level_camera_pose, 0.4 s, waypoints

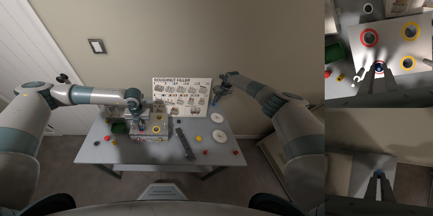R 449 654 649, 0 99 15, 100 0 -2, 10. L -129 589 348, 0 100 0, 100 0 -2, 24. Base. Head 0 49. Camera 703, 0 75 66, 100 0 0
R612664412500599515600500498010 L468647337500600500600500498024 B500500500 E500500

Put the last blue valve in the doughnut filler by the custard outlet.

R604649397500599515600500499000 E499500
